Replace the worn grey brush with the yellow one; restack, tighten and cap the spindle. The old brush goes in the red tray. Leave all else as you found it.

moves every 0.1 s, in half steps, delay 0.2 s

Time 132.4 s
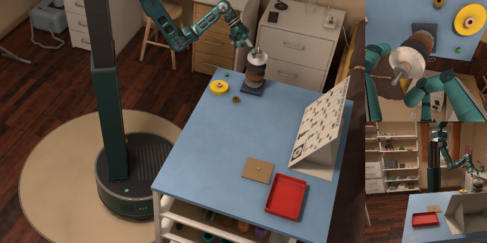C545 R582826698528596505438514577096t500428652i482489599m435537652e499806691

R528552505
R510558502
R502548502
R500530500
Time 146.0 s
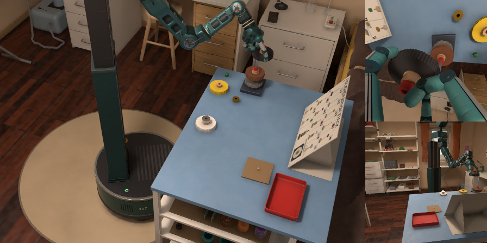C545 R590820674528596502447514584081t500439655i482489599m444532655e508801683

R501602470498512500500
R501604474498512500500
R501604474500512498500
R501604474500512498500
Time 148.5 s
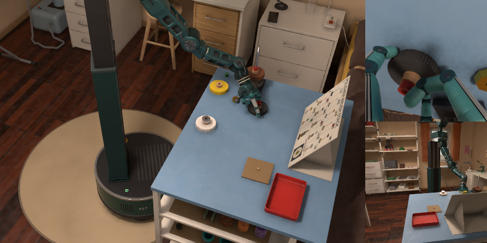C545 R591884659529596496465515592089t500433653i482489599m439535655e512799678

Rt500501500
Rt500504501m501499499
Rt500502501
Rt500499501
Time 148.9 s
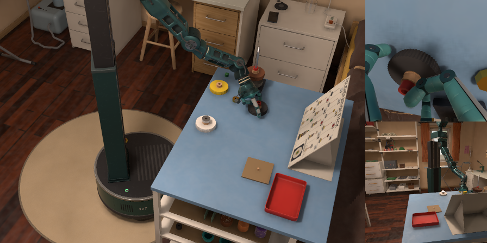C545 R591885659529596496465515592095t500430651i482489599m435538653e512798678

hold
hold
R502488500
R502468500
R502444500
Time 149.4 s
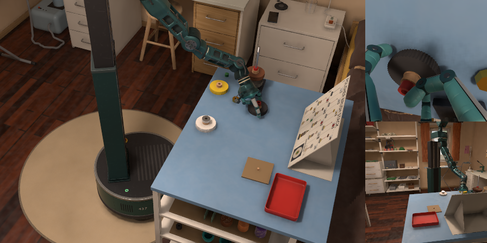C545 R591883659528596496465515592095t500429652i482489599m435537653e511799678

R498428504
R489422518500494500500
R479422531500490500500
R471424543500486500500
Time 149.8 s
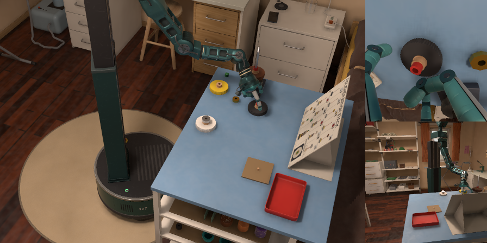C545 R590868661529596496463515592095t500429652i482489599m435538653e502805678

R464430553500484500500
R456444563500482500500
R450460573500482502500
R448478578500482502500
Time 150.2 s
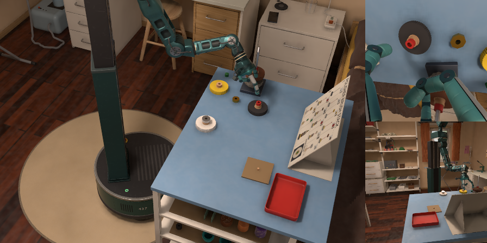C545 R584854670530595499455515588095t500429652i482489599m435538653e494809680

R448494580502482500500
R452502575502484500500
R458502567500486502500
R471502547500490502500
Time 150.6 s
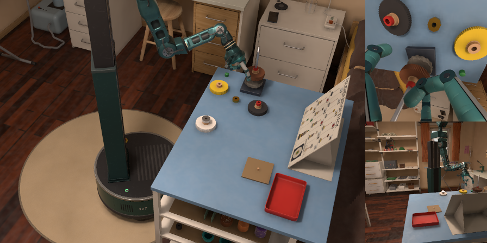C545 R572849687530595503443515581095t500429652i482489599m435538653e484813683

R483504528
R492504512502498500500
hold
hold
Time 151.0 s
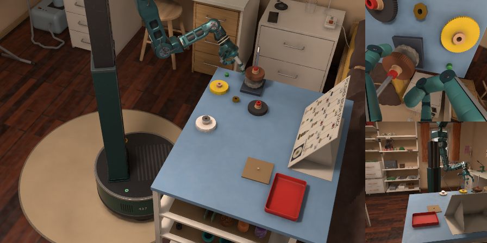C545 R566849696529596504438515577095t500429652i482489599m435538653e478814685

hold
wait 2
R500500500
hold
hold
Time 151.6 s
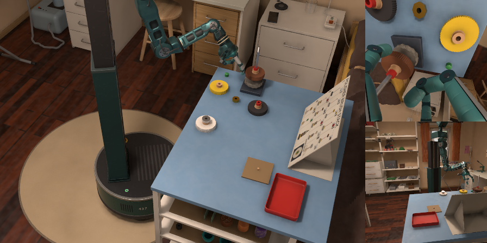C545 R566849696529596505438514577095t500429652i482489599m435538653e478814685

hold
R520504505
R544506507
R570508512
R586510515
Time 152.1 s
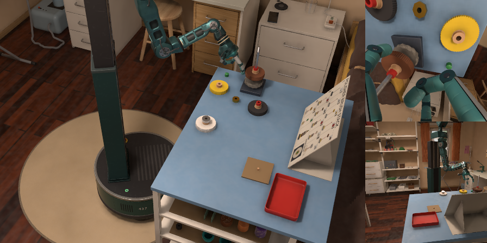C545 R569849696529596505438515577095t500429652i482489599m435538653e482813686

R580514514
R564524510
R540542505
R518558503
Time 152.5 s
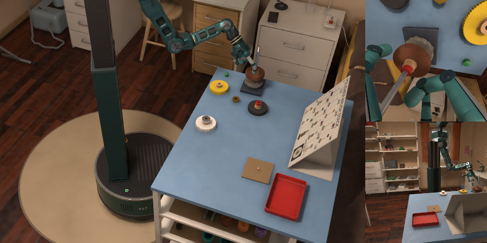C545 R585852699528596505438514577095t500429652i482489599m435538653e497807690

R504554502
R502538502
R502522500
R500510500
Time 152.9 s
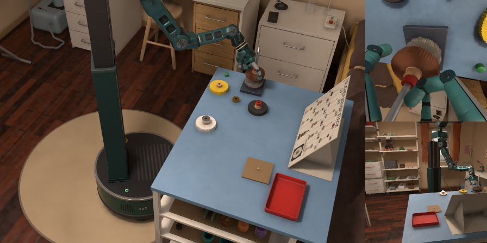C545 R589861700528596505438514577095t500429652i482489599m435538653e499806691

hold
hold
hold
Rt500503500m505497500
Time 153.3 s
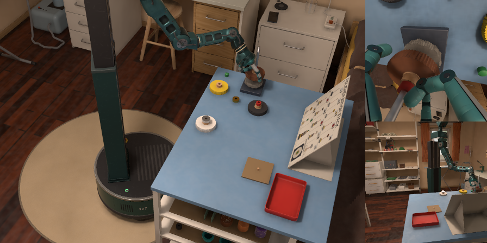C545 R589864700529596505438514577095t500429652i482489599m435538653e499806691

Rt500516503m514492503
Rm514492502
Rt500513502m514492502
Rt500509500m514492501
Rt500509500
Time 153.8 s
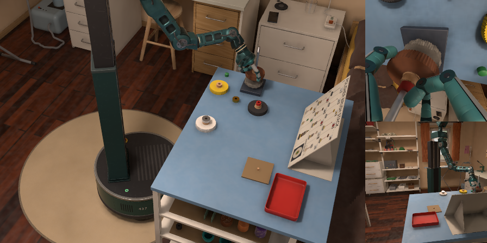C545 R589863700529596505438515577082t500439654i482489599m443533654e499806691

hold
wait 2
R500490500m512493501
R500472500
R500444500
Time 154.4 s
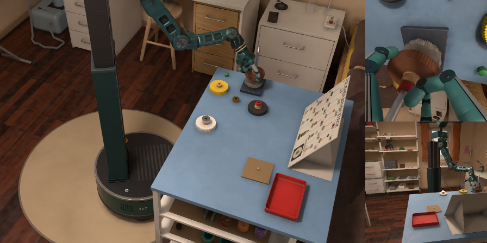C545 R589863700529596505438514577082t500439654i482489599m444532655e499806691

R500424500
R500414500
R500412500
R500412500
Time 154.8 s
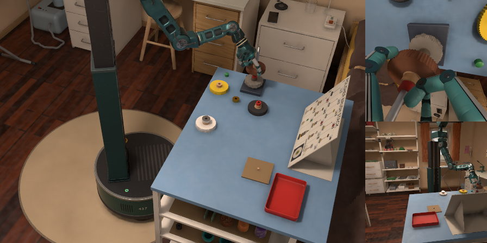C545 R589852700529596505438515577082t500439654i482489599m444532655e499806690

R500414500
R500414500
R500414500
R500418500
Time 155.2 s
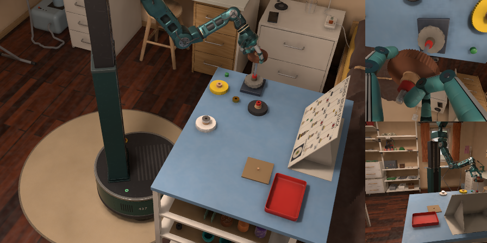C545 R589830700529596505438515577082t500439654i482489599m444532655e503803692

R498424496
R491446478500504500500
R481468457500508500500
R470494433500512500500
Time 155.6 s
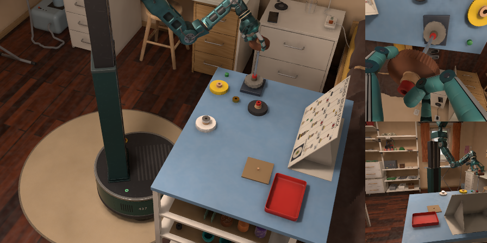C545 R589813699529595505438515577081t500439654i482489599m444532655e509799693

R462516417500516500500
R459536413500518502500
R461548415500518502500
R464562423498518500500
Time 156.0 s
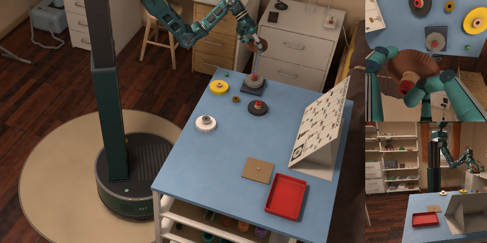C545 R583812686530595503445514582081t500439654i482489599m444532655e506802688

R468576433498518500500
R470584439500518500500
R472588441500518500500
R472590443498516500500
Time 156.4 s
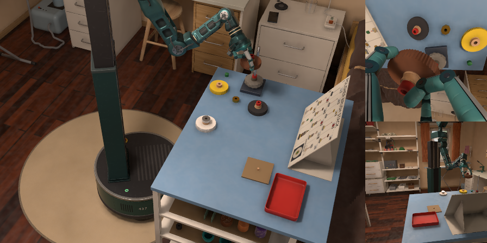C545 R574827667529596498458514590081t500439654i482489599m444532655e492810680

R474590445498516500500
R474590445498518498500
R474590445500518498500
R474590447500516500500
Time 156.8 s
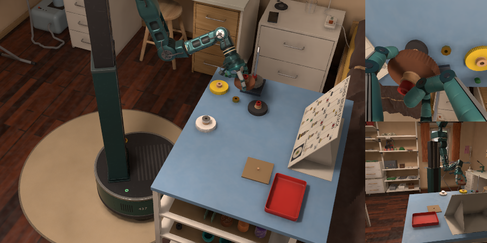C545 R568846655528596495470514594081t500439654i482489599m444532655e482813677

R475590449498516500500
R483590463498512500500
R491588480500506500500
R496582492
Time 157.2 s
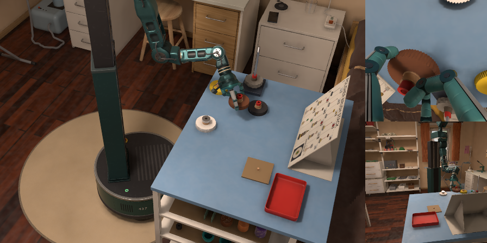C545 R563866643527596491482514597081t500439654i482489599m444532655e478814675

R498570498498502498500
R500550500
R502530500
R502514500500500500500
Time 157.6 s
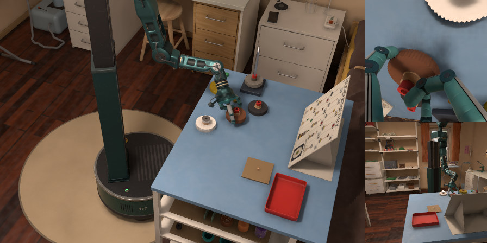C545 R562882642527596490484514598081t500439654i482489599m444532655e480814675

hold
hold
Rt500491497m493504500
Rm492505499
Rt500491497m491505498
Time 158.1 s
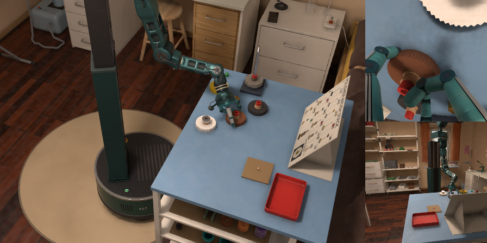C545 R562884642528596490484514598081t500439654i482489599m444532655e481814675

Rt500492497m492505498
Rt500499499m497502499
Rt500502500m500500499
hold
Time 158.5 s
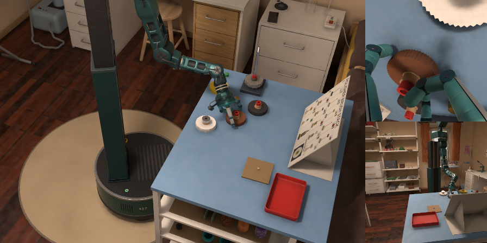C545 R562884642528596490484514598095t500429651i482489599m435537653e481814675

Rt500501501
hold
Rt500498501
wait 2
R500484500
R500462500
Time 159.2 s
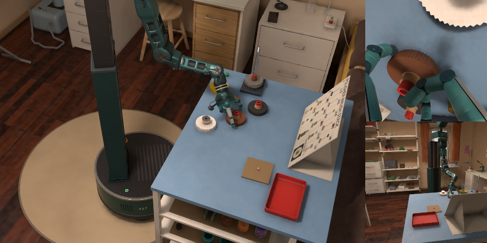C545 R562884642528596490484514598095t500429652i482489599m435537652e481814675

R500442504
R502434512500496500500
R503444532500490500500
R504462556500484500500
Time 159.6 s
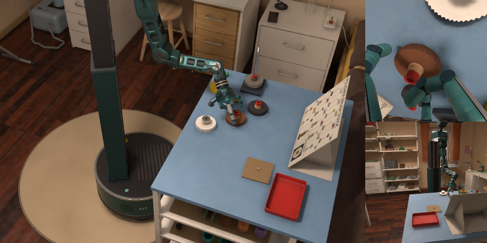C545 R562876642528596490484515598095t500429652i482489599m435537652e479814675

R506478580500478500500
R507488596500474500500
R507490602500472500500
R509490602502472500500
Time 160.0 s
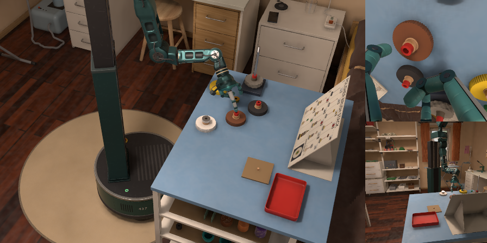C545 R563867654529596493473515595095t500429652i482489599m435537652e475815677

R509490602502472502500
R509490602502472502500
R509492594502474500500
R510492582502478500500
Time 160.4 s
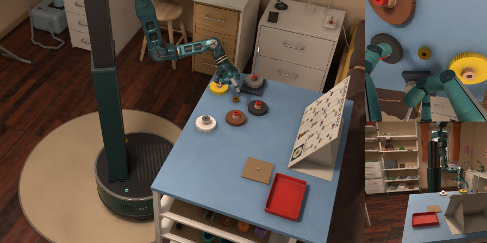C545 R564864676529596499454515587095t500429652i482489599m435537652e474815681

R506496558502484500500
R503498534500490500500
R502500514
R502502504
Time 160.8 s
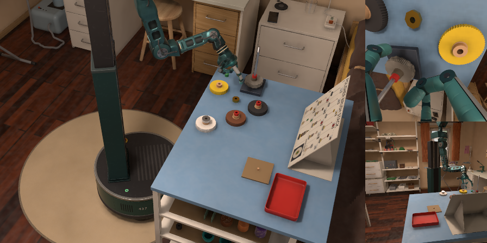C545 R566862695529596504439515578095t500429652i482489599m435537652e476815684

hold
hold
R520504503
R544504507
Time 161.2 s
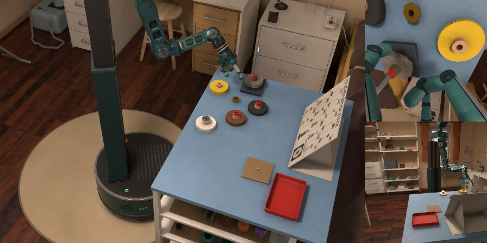C545 R566862696529596504438515577095t500429652i482489599m435537652e477814684

R570506510
R584510514
R580516514
R564524510
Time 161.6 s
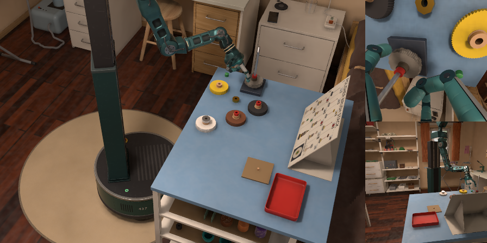C545 R579863698528596505438515577095t500429652i482489599m435537652e490810688

R540542505
R518558503
R506554502
R502540502
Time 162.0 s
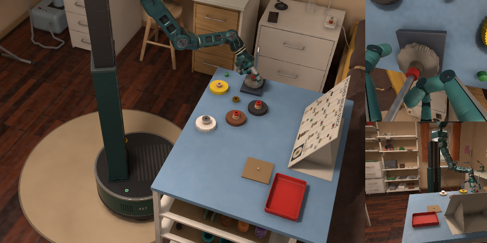C545 R589871700528596505438514577095t500429652i482489599m435537652e500805691

R500522500
hold
hold
hold
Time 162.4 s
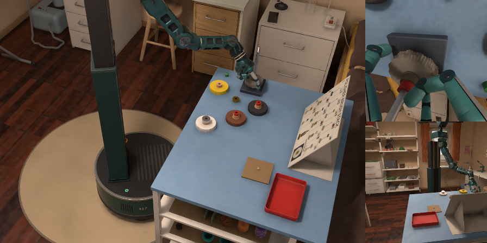C545 R589876700529596505438515577095t500429652i482489599m435537652e502804692

Rt500503500m506496500
Rt500515503m514492503
Rt500515502m514492502
Rt500513501m514492501
Rt500509500m514492501
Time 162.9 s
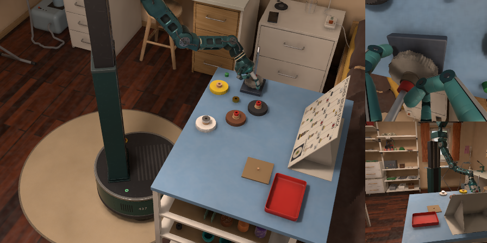C545 R589876700529596505438515577084t500437653i482489599m442533654e502804692

Rt500510501
hold
hold
Rt500510500
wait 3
R502490500
R502470500
